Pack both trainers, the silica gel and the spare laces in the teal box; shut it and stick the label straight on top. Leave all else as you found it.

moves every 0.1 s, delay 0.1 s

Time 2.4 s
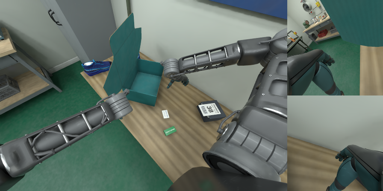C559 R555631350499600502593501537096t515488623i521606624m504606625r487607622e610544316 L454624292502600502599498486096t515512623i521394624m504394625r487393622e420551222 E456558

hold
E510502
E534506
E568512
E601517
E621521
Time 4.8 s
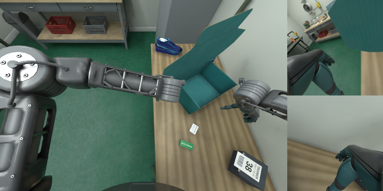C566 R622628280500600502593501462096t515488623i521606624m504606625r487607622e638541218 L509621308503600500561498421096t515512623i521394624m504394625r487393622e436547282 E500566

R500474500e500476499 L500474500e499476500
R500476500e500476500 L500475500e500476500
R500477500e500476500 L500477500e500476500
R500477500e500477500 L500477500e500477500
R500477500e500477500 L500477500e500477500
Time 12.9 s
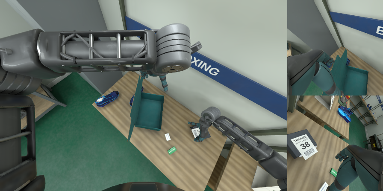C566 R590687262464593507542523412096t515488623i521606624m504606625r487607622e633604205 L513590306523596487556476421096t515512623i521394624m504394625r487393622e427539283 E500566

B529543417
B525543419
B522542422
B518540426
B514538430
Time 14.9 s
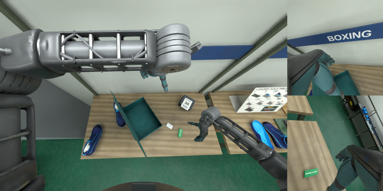C566 R590687261464593507542523412096t515488623i521606624m504606625r487607622e635604207 L513590306523596487556476421096t515512623i521394624m504394625r487393622e426539279 E500566

R493502497502502504500t500506501i500494501m500493500r500493500 L488506501500502500500t500494501i500506501m500507500r500507500
R485503494504505508500t500512501i500488501m500488500r500488500 L474512503500505500500t500489501i500512501m500512500r500512500
R475505491506507512500t500513501i500486501m500488500r500488500 L461519505499507499500t500492501i500509501m500512500r500512500
R467506491507508513500t500513500i500488500m500488500r500488500 L455522506499509499500t500494500i500505500m500505500r500505500
R455507492507508509500t500512500i500489500m500488500r500488500 L451525505500510499500t500498500i500501500r500503500e448517485
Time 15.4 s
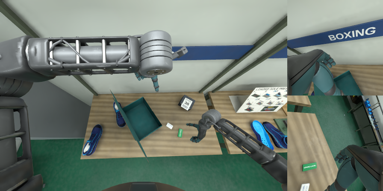C566 R582688259454587516532533411078t515500624i521592626m504594625r488595622e636602203 L501595307523596485550475417082t515503624i521405626m504405625r488405622e410545276 E500566

R446507496505507503500t500512500i500489500m500488500r500488500 L450526503500510499500t500489501i500506501m500502500e448516480
R443507500502504494500t500513500i500489500m500488500r500488500 L450526502500509499500t500498500i500502500e449517476
R446506504499501485500t500511500i500488500m500488500r500488500 L451527500501509499500t500489501i500505501m500504500e453520473
R451505506498499481500t500509500i500495500m500490500r500495500 L452528499502509499500t500502499i500497499m500501500e455520469
R456504506497498480500t500502500i500494500m500495500r500495500 L453530497502509499500t500503499i500499499e457519465
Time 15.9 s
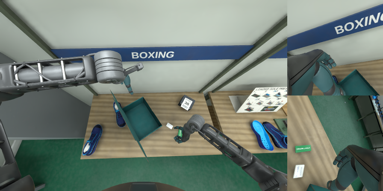C566 R555692259462590523528535411042t515518624i521575626m504576625r488576622e621624208 L475609308522596482534475409070t515494625i521410626m504408625r488407622e384555263 E500566

R461504505497497481500t500502500m500497500r500497500e455533539 L454530496502509499500t500506499i500498499m500499500
R463505504497496481500t500502500e458521546 L454531495503509498500t500503500
R465506504497496480500t501512498i500493499m500496499e458513549 L455531494504508498500
R465507504496496481500t500504499i500498499m500499499e455509549 L455532491504508499500
R465507503496495481500t500499500i500501500m500501500e456499555 L456532490505508499500
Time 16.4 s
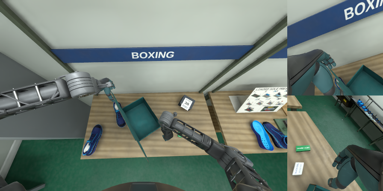C566 R536695261495598517543518412028t516526624i521568625m504570625r488572622e597636231 L451626305521596484518480404076t515499624i521408625m504408625r488407622e365565240 E500566

R468506502497495482500e456489558 L457533490506508499500
R474505503498496485500m500501501e461486549 L457533489506508499500
R482504502498498489500e468488533 L458534488507509499500
R490502500498499494500e481494516 L458535486508508499500
Re493498505 L459535485508508499500
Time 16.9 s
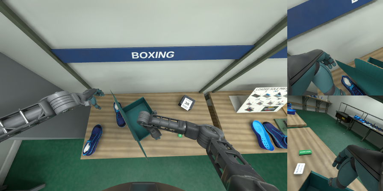C566 R524697262521597514552501415034t515523624i521571625m504571626r488572622e579631253 L428643299521597491502491400076t515499624i521408625m504408625r488407622e357571213 E500566

R500501499 L460536484509508499500
L461535484510508500500
L461536483511508500500
L462534484511508500500
L469529486510506500500
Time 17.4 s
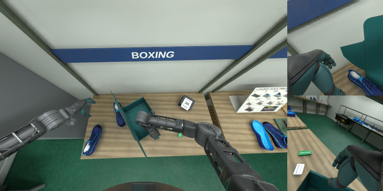C566 R523698262521597513552500415034t515522624i521571625m504571626r488572622e579631253 L407662291521598506487508401076t515499624i521408625m504408625r488407622e357571196 E500566

L478521490508504500500
L489511494504503500500
L496503498
hold
hold
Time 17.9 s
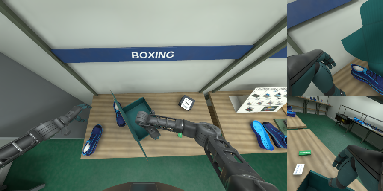C566 R523698262521597513552500415034t515522624i521571625m504571626r488572622e579631253 L399670287521597513481517403076t515499624i521408625m504408625r488407622e357571193 E500566

hold
hold
R505509505e501495505
R509519510t500505500i500495500m500494500r500495500e501491510
R509529510e496491513
R505533504i500495500m500494500r500495500e491493512
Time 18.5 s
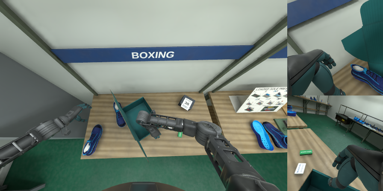C566 R526703265522597513552500415029t515524624i521569626m504569626r488570622e578628256 L399670287521597513481517403076t515499624i521408625m504408625r488407622e357571193 E500566

R503531501t500501500i500499500m500499500r500496500e489495509
R503524502t500505499i500496499m500498499e490499504
R501514501t500502500i500499500m500499500
Rt500506499i500496499m500497499
Rt501512497i500492498m500495499
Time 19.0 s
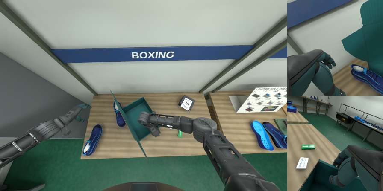C566 R527715265522597513552500415020t515530624i521564625m504564625r488565622e575627258 L399670287521597513481517403076t515499624i521408625m504408625r488407622e357571193 E500566

Rt500501500i500499500m500499500r500494500
Rt500505499i500497500m500498500
Rt499493502i500500502m500497501
Ri500498501r500494500
Ri500496500m500496500r500495500
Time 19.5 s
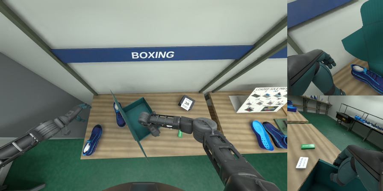C566 R527715265521597513552500415011t515534623i521559625m504560625r488559622e575627258 L399670287521597513481517403076t515499624i521408625m504408625r488407622e357571193 E500566

Ri500494500m500495500r500494500
Rm500495500r500500499
Ri500495500m500495500
Rt500503499i500498499m500499499r500499499
Rt501511497i500494497m500498498r500499500
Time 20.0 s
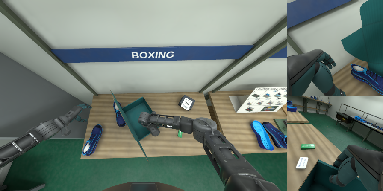C566 R527715265521597513552500415009t515530624i521553626m504553626r487556621e575627258 L399670287521597513481517403076t515499624i521408625m504408625r488407622e357571193 E500566

Rt502519495i499491496m500497498
Rt502520493i499489495m500495497r500498499
hold
Rt502517494i499487495m501494497
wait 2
Rm500494498
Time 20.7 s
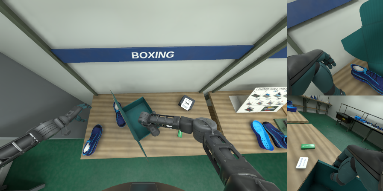C566 R527715265522597513552500415002t515535623i522552625m505553624r487554621e575627258 L399670287521597513481517403076t515499624i521408625m504408625r488407622e357571193 E500566

R500500499
R500499495500504500500
R500499489500510500500
R501499484500515500500
R501499481500517500500
R499499481500519500500
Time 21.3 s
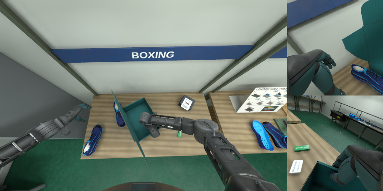C566 R527715260523597510538500408002t515535624i521550625m504552625r487555621e579629255 L399670287521597513481517403076t515499624i521408625m504408625r488407622e357571193 E500566

R497500482500520500500
R495500485500520500500
R493500487500519500500
R490500489500519500500
R488500492500519500500
